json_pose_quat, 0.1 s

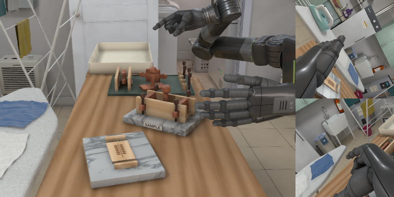R 450 -302 304, 85 29 -44, 34 -94 5, 67, tips 15 -10 124, 15 100 125, 6 43 75, -10 40 66, -21 39 60. L 466 204 283, 35 -93 6, -93 -34 14, 28, tips 55 -104 74, 26 -141 101, 5 -153 102, -17 -145 97, -40 -123 85. Base. Camera 806 837 506, -23 -91 -35, -97 25 0
{"right": {"position": [0.450, -0.302, 0.304], "rotation": [0.073, -0.834, -0.160, -0.522], "gripper": 0.067, "thumb": [0.015, -0.010, 0.124], "index": [0.015, 0.100, 0.125], "middle": [0.006, 0.043, 0.075], "ring": [-0.010, 0.040, 0.066], "little": [-0.021, 0.039, 0.060]}, "left": {"position": [0.466, 0.204, 0.283], "rotation": [0.455, 0.589, -0.349, 0.570], "gripper": 0.028, "thumb": [0.055, -0.104, 0.074], "index": [0.026, -0.141, 0.101], "middle": [0.005, -0.153, 0.102], "ring": [-0.017, -0.145, 0.097], "little": [-0.040, -0.123, 0.085]}, "base": [0.000, 0.000, 0.000]}

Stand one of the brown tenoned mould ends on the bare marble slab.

{"right": {"position": [0.457, -0.341, 0.305], "rotation": [0.062, -0.861, -0.132, -0.487], "gripper": 0.055, "thumb": [0.015, -0.002, 0.125], "index": [0.015, 0.095, 0.125], "middle": [0.006, 0.044, 0.075]}, "left": {"position": [0.466, 0.203, 0.283], "rotation": [0.454, 0.588, -0.349, 0.571], "index": [0.026, -0.143, 0.097], "little": [-0.040, -0.122, 0.086]}}
